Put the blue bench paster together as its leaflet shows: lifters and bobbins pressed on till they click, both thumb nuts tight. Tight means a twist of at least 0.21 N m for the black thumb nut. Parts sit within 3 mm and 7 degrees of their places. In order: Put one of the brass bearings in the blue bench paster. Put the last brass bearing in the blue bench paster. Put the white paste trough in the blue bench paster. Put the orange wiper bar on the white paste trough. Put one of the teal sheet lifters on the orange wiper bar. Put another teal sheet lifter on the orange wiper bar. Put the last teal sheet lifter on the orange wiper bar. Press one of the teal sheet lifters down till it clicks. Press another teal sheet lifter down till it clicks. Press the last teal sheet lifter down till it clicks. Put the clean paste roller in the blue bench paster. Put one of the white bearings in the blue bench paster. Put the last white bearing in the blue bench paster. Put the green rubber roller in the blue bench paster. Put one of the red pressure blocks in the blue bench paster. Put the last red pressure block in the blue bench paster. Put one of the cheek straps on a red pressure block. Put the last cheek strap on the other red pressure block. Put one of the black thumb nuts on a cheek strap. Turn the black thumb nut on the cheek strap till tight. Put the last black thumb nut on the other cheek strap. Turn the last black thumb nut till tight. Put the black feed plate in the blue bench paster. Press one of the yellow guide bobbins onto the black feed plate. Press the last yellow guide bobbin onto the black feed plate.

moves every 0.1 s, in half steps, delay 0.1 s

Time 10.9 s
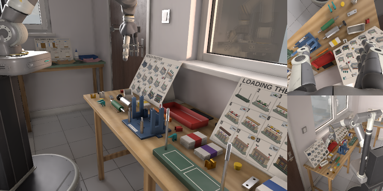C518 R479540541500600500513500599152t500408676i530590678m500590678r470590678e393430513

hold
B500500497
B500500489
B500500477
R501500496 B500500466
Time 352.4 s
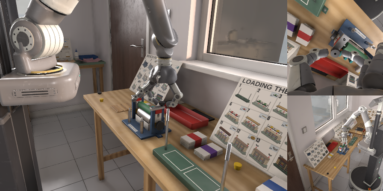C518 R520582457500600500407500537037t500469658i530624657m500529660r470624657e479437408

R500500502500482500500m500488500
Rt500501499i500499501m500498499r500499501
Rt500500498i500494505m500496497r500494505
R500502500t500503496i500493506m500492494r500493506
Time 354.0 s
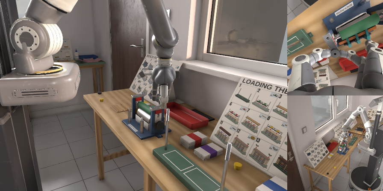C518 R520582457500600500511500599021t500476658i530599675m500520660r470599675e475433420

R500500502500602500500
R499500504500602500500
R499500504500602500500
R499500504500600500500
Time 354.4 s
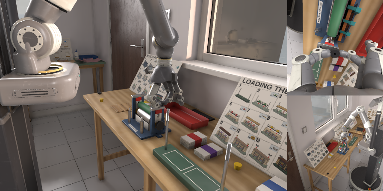C518 R520582457500600500579500561021t500476658i530598675m500520660r470598675e472432427

R499500504500602500500
R499498504500602500500
R499498504500600502500
R501500504500602502500
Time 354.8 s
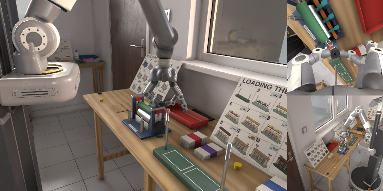C518 R520582457500600501597500476021t500476658i530598675m500521660r470598675e469431435

R501500504498602500500
R502500502498602500500e487502530
R502500502500602500500
R502500502500602500500
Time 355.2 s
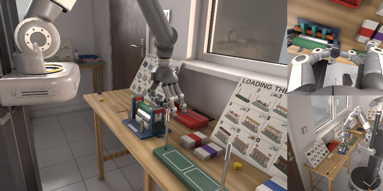C518 R520582457500600500559500419021t500477658i530598675m500521660r470598675e466432441

R502500502498602500500
R502500502498602500500
R502500502500600500500
R502500502500600500500
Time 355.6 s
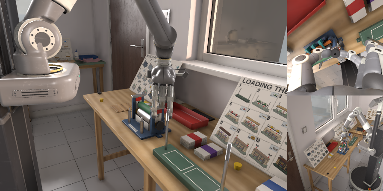C518 R520582457500600500483500402021t500477658i530598675m500521660r470598675e463432448

R502500500500602500500
R502500500500596500500t500504498m500491496
R502500500500558502500t500501500m500497499
R502498500500512502500t500499500m500501500
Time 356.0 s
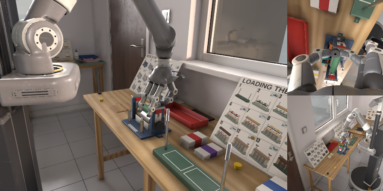C518 R520582457500600501416500446021t500477658i530598675m500521660r470598675e460435458

R500500500500456500500t500498500m500502500
R500500500500414500500t500496500m500502500
R500500498500398500500t500495500m500503499e517488459
R500500500500396500500t500493500i500513492m500505499r500513492
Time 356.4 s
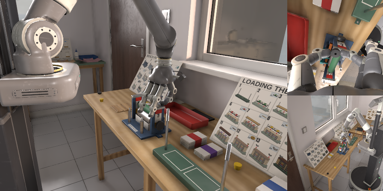C518 R520582457500600500444500417027t500475658i530598675m500525661r470598675e462433452

R500500500500398500500t500495500i500519488m500505499r500516490
R500500500500398500500i500519487m500503500r500516490
R500500500500398500500i500514490r500515489
R500500500502398500500i500509492r500511491
